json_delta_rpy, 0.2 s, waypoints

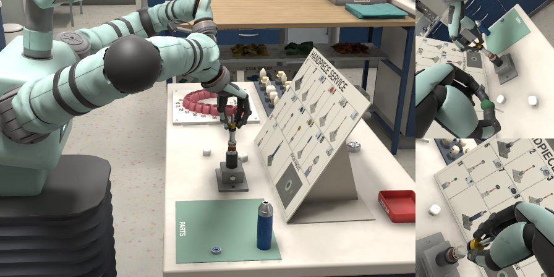R 496 -83 148, -1 -1 -100, 90 43 -1, 14, tips 13 26 104, 21 52 105, 5 53 105. L 455 129 185, 0 0 -100, -34 94 0, 3, tips 14 -27 90, 16 -48 92, 5 -38 54. Base. Camera 367 -1280 642, 6 91 -40, 100 -6 0

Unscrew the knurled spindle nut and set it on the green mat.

{"right": {"position": {"x": 0.0, "y": 0.8, "z": 0.5}, "rotation": {"roll": 0.3, "pitch": -0.3, "yaw": -28.0}, "grip": 0.21, "thumb": {"thumb_x": 0.0, "thumb_y": -2.0, "thumb_z": 0.0}, "index": {"index_x": -1.0, "index_y": 2.0, "index_z": 0.0}, "middle": {"middle_x": 0.0, "middle_y": 3.0, "middle_z": 0.0}}, "left": {"position": {"x": 0.1, "y": 0.1, "z": -0.1}, "grip": 0.00, "thumb": {"thumb_x": 1.0, "thumb_y": -3.0, "thumb_z": -1.0}, "index": {"index_x": 0.3, "index_y": 4.3, "index_z": -2.3}, "middle": {"middle_x": 0.0, "middle_y": 0.5, "middle_z": 0.4}}}
